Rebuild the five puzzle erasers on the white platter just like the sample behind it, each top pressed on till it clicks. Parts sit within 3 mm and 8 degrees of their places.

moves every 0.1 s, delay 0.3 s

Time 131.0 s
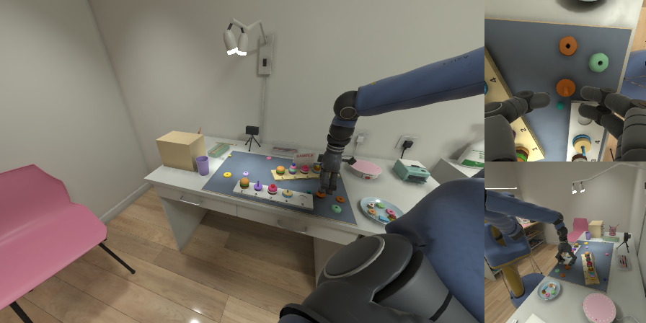C531 R589617386500600500468500405044t500466659i515532660m485532660e650482308 E463531

R500519499
R499517499
R499514499
R499509499
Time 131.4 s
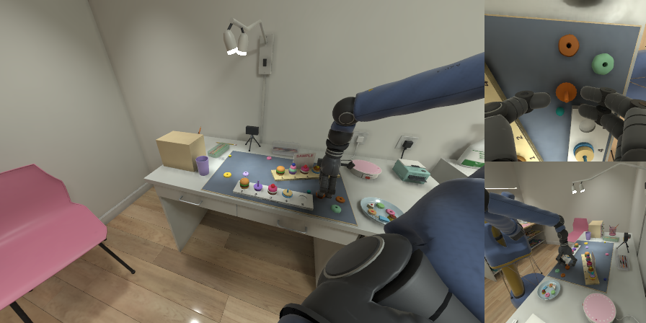C531 R590623386500600500468500405044t500466659i515532660m485532660e651485310 E463531

R500504499
R500501499
hold
hold
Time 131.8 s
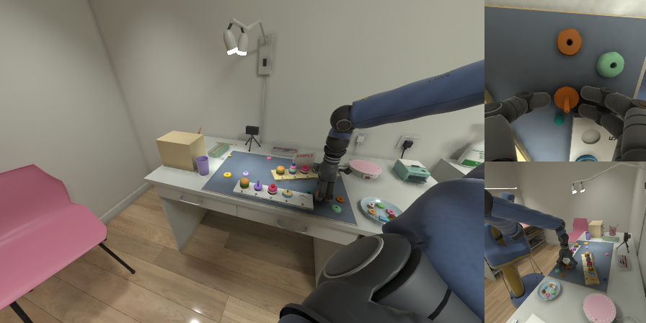C531 R590629386500600500468500405044t500466659i515532660m485532660e652488314 E463531

Rt500506500i500496500m500496500
Rt500507500i500495500m500495500
Ri500495500
Rt500504500i500495500m500495500
Rt500498500i500500501m500495500
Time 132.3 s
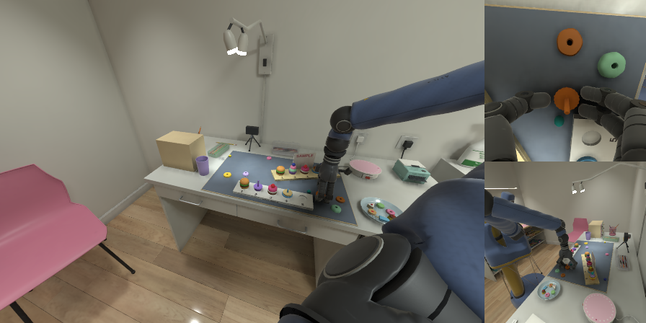C531 R590630386500600500468500405043t500467659i515532660m485532660e652489314 E463531

Ri500499500m500500501
Rt500500499i500499499m500500499
Rt500501499m500500499
R500498499t500502499i500498499m500498499
